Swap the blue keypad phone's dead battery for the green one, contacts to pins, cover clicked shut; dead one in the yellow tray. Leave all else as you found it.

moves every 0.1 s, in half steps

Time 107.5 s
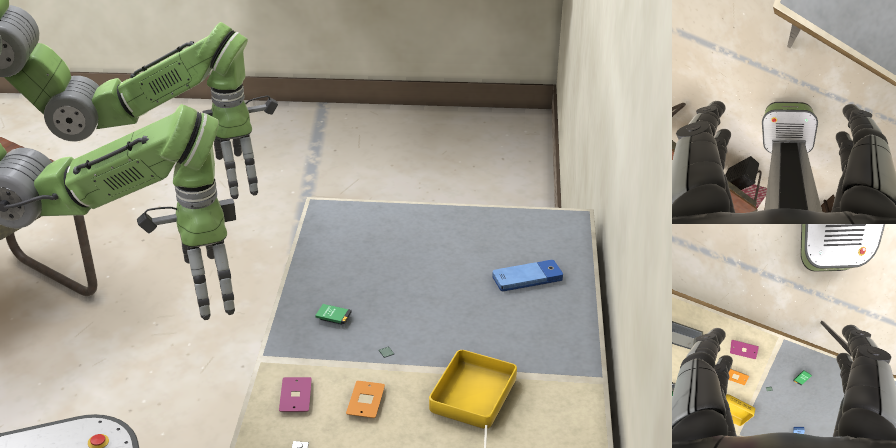C533 R441752593500600500473500596126t518426647i518574647m482574647r482426647e371717609 L442769703500600500528500404126t518574647i518426647m482426647r482574647e370734706

R497498500 L497498500
B502499500
B506496499
B513492499
B520488499
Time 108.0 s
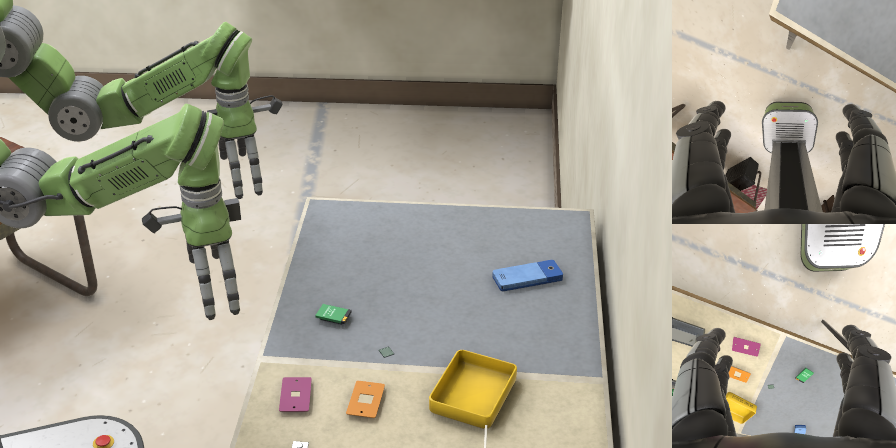C533 R444751592500600500473500596126t518426647i518574647m482574647r482426647e374717608 L445769702500600499527499404126t518574647i518426647m482426647r482574647e373734705

B526484498
B532481497
B537478497
B542475497
B546472496
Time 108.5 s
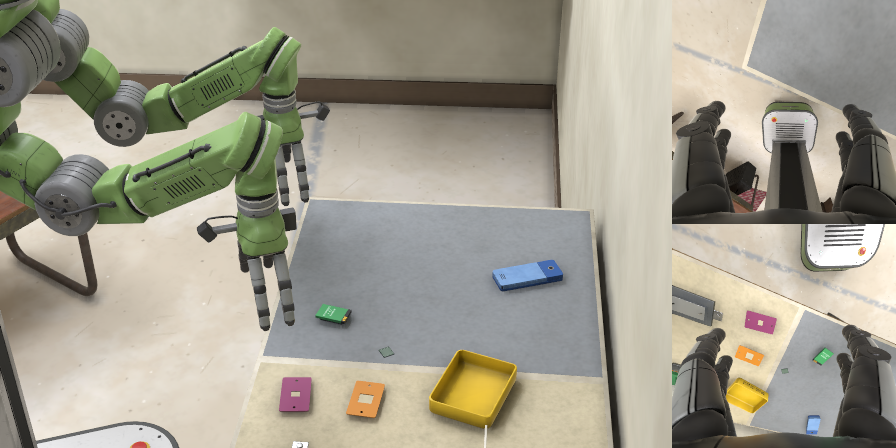C533 R466752584500600500474500597126t518426647i518574647m482574647r482426647e394717602 L469769694500600500526500404126t518574647i518426647m482426647r482574647e394734699

B550470495
B552468495
B554467496
B556466496
B557466495
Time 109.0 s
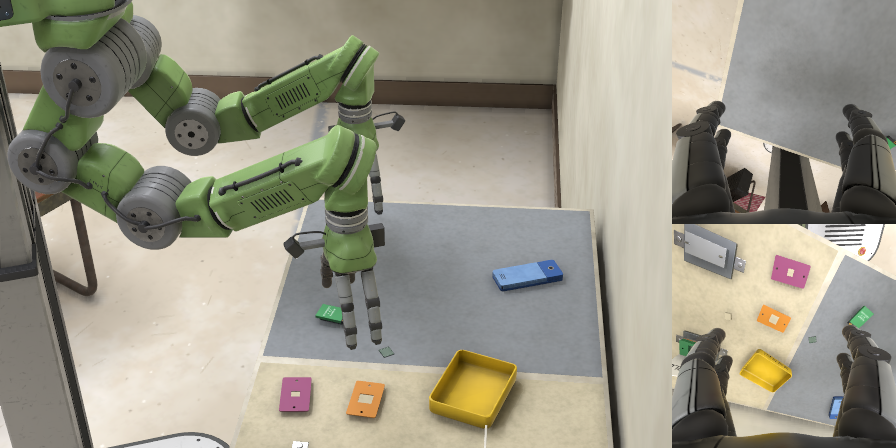C533 R499752572500600500476500597126t518426647i518574647m482574647r482426647e426717592 L503769682500600500525500403126t518574647i518426647m482426647r482574647e428734688

B557466495
B556466495
B555467496
B552469496
B549470496
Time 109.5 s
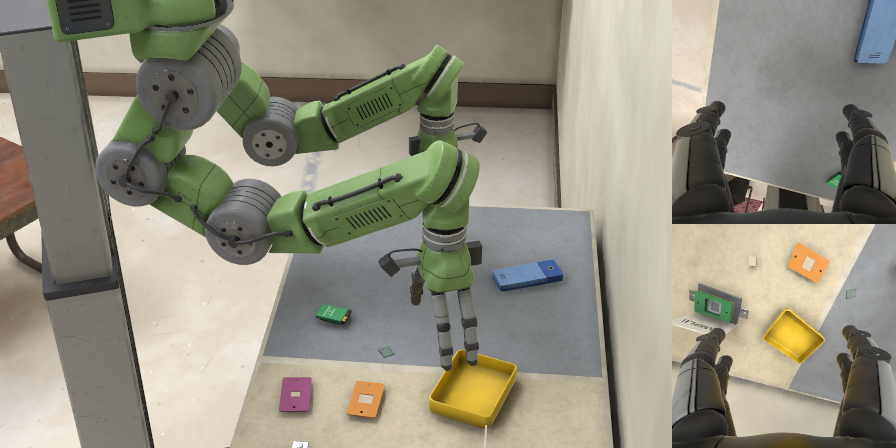C533 R531752560500600500478500597126t518426647i518574647m482574647r482426647e459717580 L538769669500600500523500403126t518574647i518426647m482426647r482574647e463734677

B545473496
B541476496
B535478497
B530481498
B525485498
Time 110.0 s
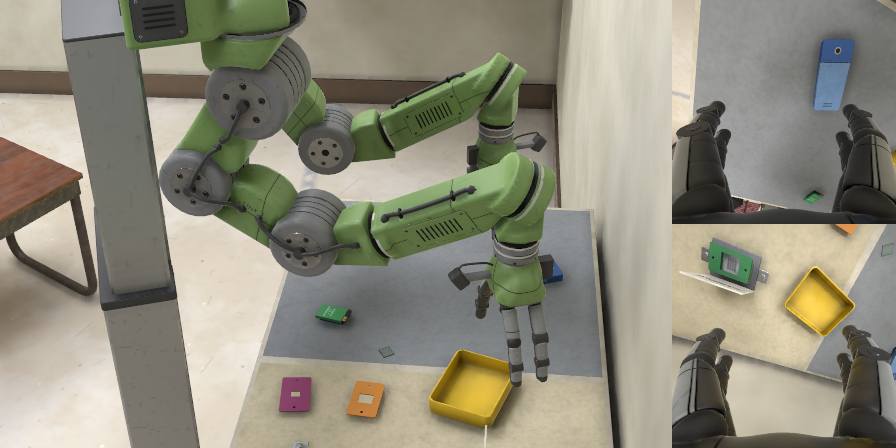C533 R552752551500600500479500598126t518426647i518574647m482574647r482426647e481717572 L560769660500600500522500402126t518574647i518426647m482426647r482574647e487734668

B518489498
B511493499
B505497500
hold
hold
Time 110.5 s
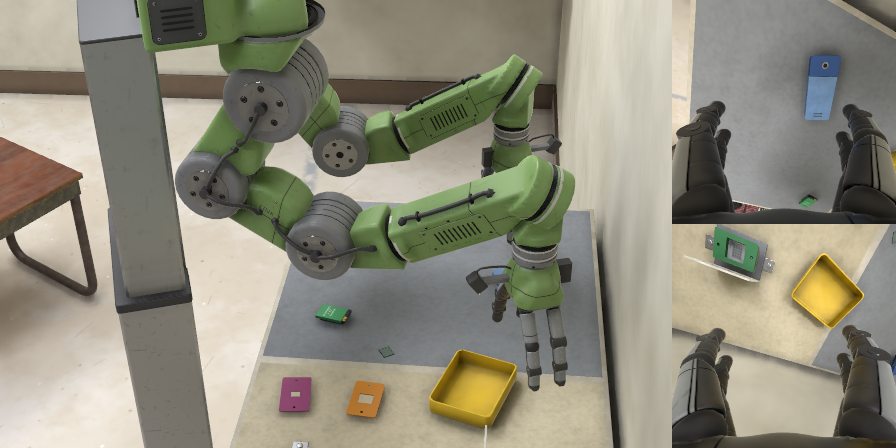C533 R557752549500600500479500598126t518426647i518574647m482574647r482426647e487717570 L565769658500600500522500402126t518574647i518426647m482426647r482574647e493734666

hold
hold
hold
hold
hold
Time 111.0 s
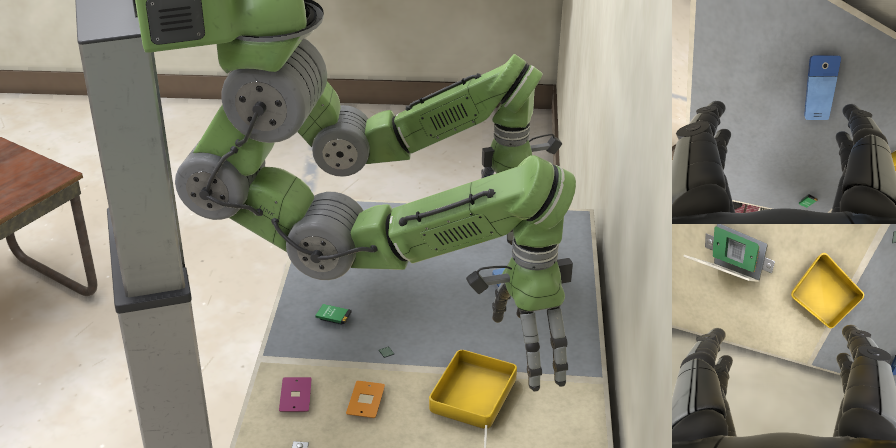C533 R557752549500600500479500598126t518426647i518574647m482574647r482426647e488717570 L565769658500600500522500402126t518574647i518426647m482426647r482574647e493734666

hold
hold
hold
hold
hold
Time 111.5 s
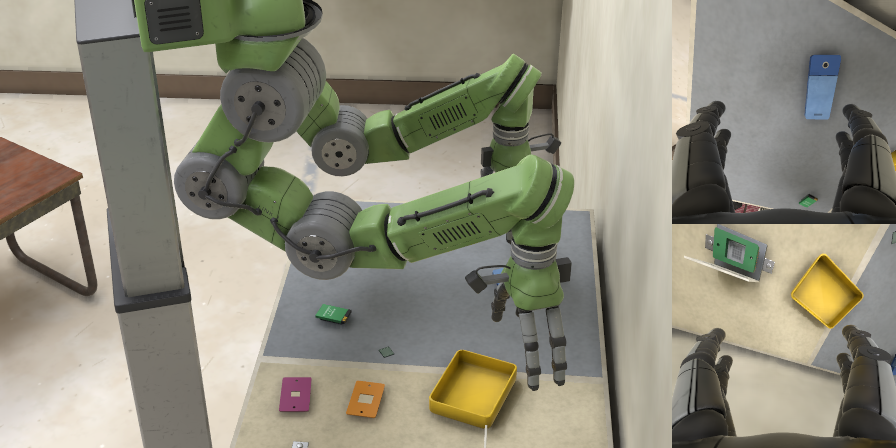C533 R557752549500600500479500598126t518426647i518574647m482574647r482426647e488717570 L565769658500600500522500402126t518574647i518426647m482426647r482574647e493734666

hold
hold
R505504518500502500500 L497500497500478500500t500495500i500505500m500505500r500495500
R515512537500504500500e507508504 L498502493500454500500t500490500i500510500m500510500r500490500
R522522554501504498500e509510508 L501504490500434500500t500488500i500512500m500512500r500488500e504502498
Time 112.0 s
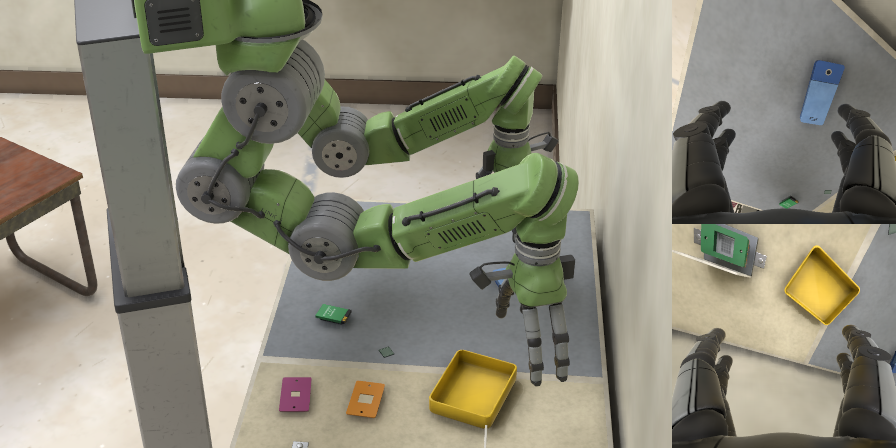C533 R559754554500600500481500598126t518426647i518574647m482574647r482426647e489717570 L565770657500600500544500410116t518566647i518434647m482434647r482566647e493735666

R530526566501506498500e513510509 L503506487498418499500t500490500i500511500m500511500r500489500e501496496
R534528573501506498500e519508512 L503508484498410499500t500493500i500511500m500511500r500489500e498496496
R536530577503506497500e521512513 L500510484500406500500t500495500i500511500m500511500r500489500e500500494
R535532579503508497500 L500508484501404498500t500495500i500511500m500511500r500489500e501502496
R533530580503508497500 L502508483501404498500t500494500i500511500m500511500r500489500
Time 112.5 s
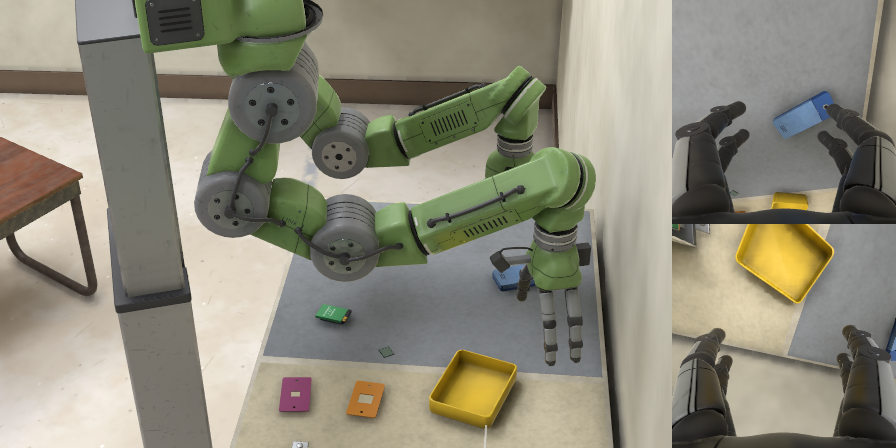C533 R569763575500600501487499599126t518426647i518574647m482574647r482426647e494721573 L566772653500600500597500476088t518555647i518451647m482451647r482549647e493734664

R536530580503508497500 L502512483498404499500t500493500i500511500m500511500r500489500
R536530580503508497500 L503512484498404499500t500492500i500504500m500504500r500496500
R536530580503508497500 L503512484500402500500t500491500i500504500m500504500r500496500
R536530580503506497500 L500514484500404500500t500491500
R533528580503506497500 L500514484498404499500t500496500i500513499m500513499r500487499
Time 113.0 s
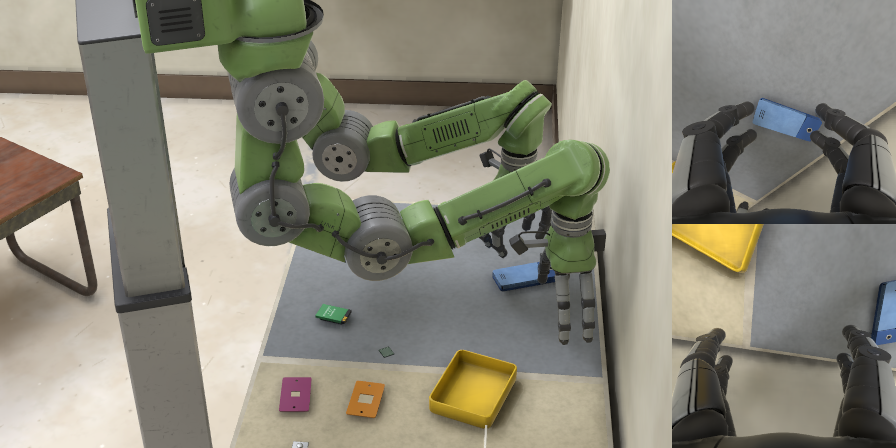C533 R580772597501600502494498600126t518426647i518574647m482574647r482426647e504725580 L567776648500600500579500562066t518542647i518460647m482460647r482541647e494734662

R531528580503508497500 L502514483498404499500t500500499i500502500m500502500r500498500
R528526583 L503516484498404499500t500495499i500505499m500505499r500495499
R524526585503502497500 L502516486500406500500t500498500i500495500m500495500r500505500
R519522578 L502514486500412500500
R513518567 L501514487498422499500
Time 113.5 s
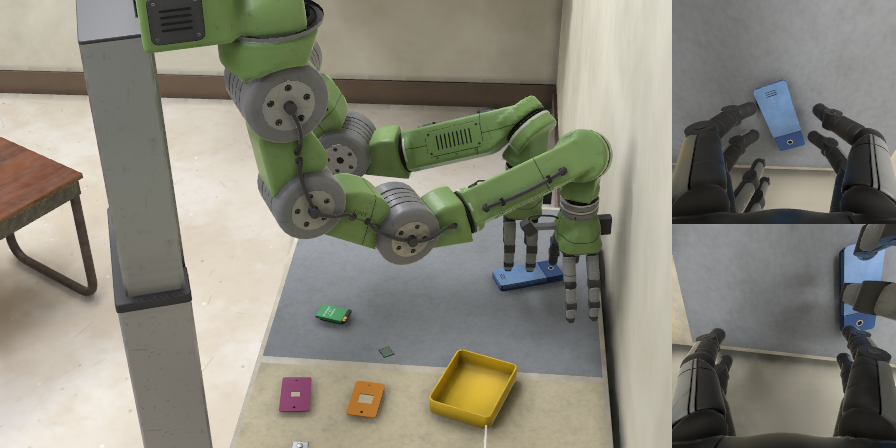C533 R587779618502600503498497600126t518426647i518574647m482574647r482426647e513725589 L568781644500600500504500600062t518540647i518461646m482461646r482539646e495734661

R508512552 L498510490498440499500
R504506535 L498506493498460499500
R501502517 L498502496500480500500
L498500499500494500500
hold
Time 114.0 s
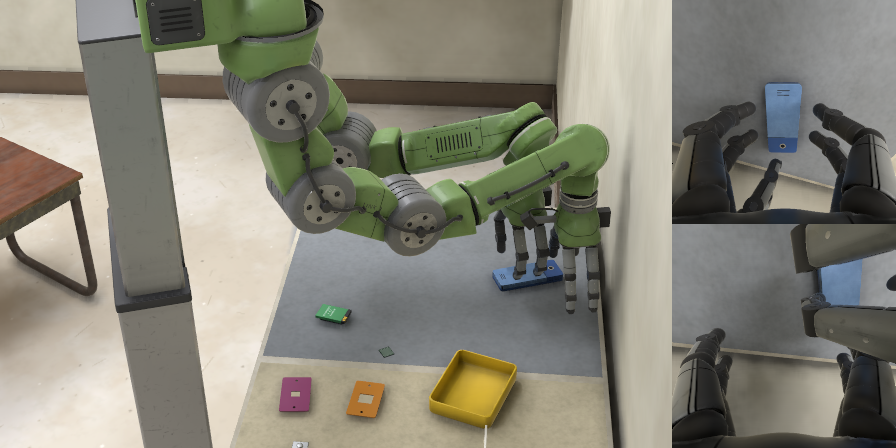C533 R588781625502600503497497600126t518426647i518574647m482574647r482426647e516724592 L569782643500600500478500597063t518540647i518460646m482460646r482540646e495734660

L499498502
hold
R497498500
L496496502
R494496500
hold
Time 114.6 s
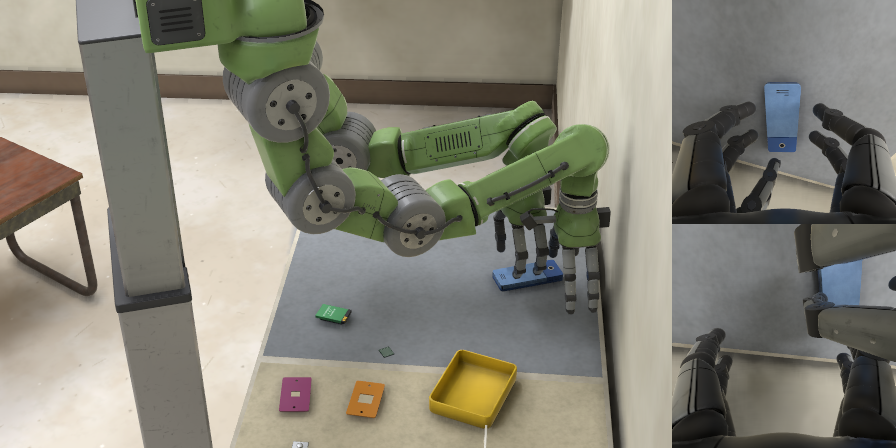C533 R588780625503600504497497600126t518426647i518574647m482574647r482426647e515725592 L568782643500600500478500598063t518540647i518460646m482460646r482540646e494734660

hold
hold
R500518497 L497518497
R501536496 L497536495500498500500
R501536496 L497540495
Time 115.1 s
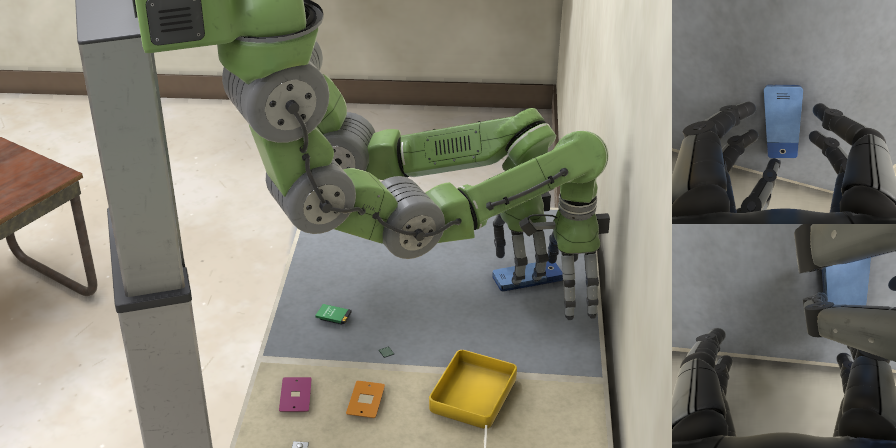C533 R588785624502600503497497600126t518426647i518574647m482574647r482426647e516726592 L568786642500600500477500597063t518540647i518460646m482460646r482540646e494734660

R500528497 L498530496t500497500i500503500m500503500r500497500
R497520497 L498516499t500492500i500508500m500508500r500492500
R497510497 Lt500488500i500512500m500512500r500488500
R497504497 Lt500497500i500505500m500505500r500495500
R497506497 Lt500488497i500517496m500517496r500483496
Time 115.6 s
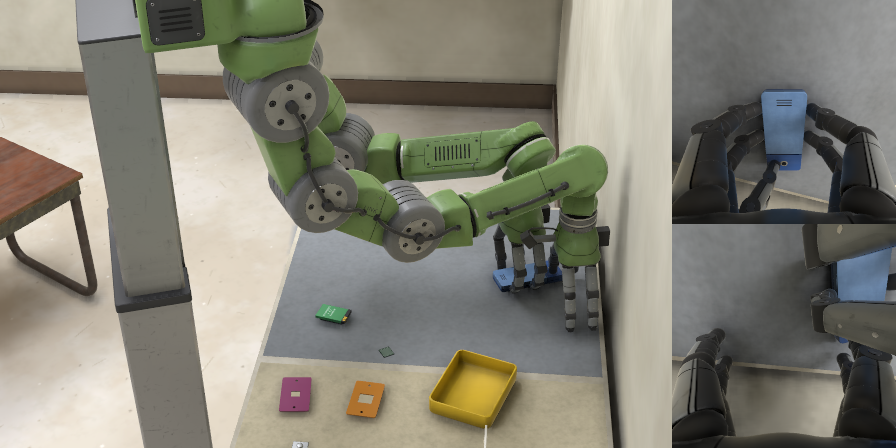C533 R588789623503600504497496600126t518426647i518575646m482574647r482426647e515727591 L568791642500600500477500597046t518531647i518469647m482469647r482532647e493735660

Lt500479493i500531489m500530489r500469489
Ri500498501 Lt500471489i500540482m500539482r500459482
Ri500497501 Lm500538483
Li500538483
Lt500474490i500537484m500537484r500462483
Ri500496502 L497496500501500496500m500536484
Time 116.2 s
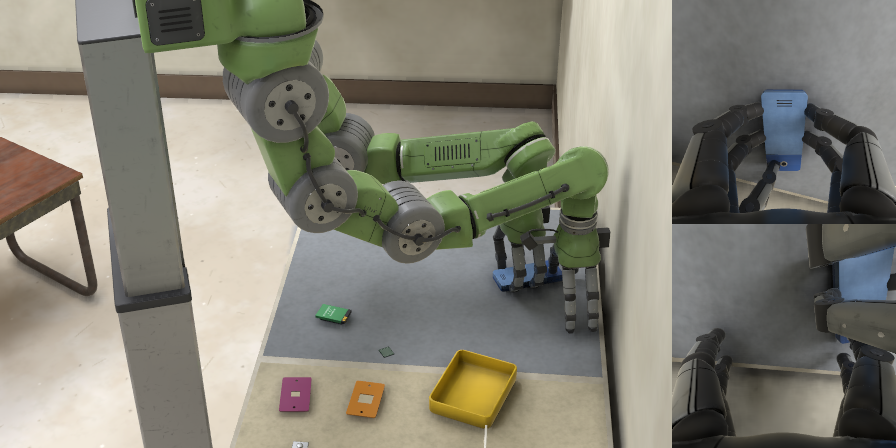C533 R589789623502600505497495600126t518426647i518576646m482574647r482426647e515727591 L568791642500600500477500597041t518529646i518471646m482472646r482529646e493735660

L497494500501500493500r500462484
L497492500501500493500
Ri500495502 L497490500501500493500
L497488500501500496500
R496502502 L496486499
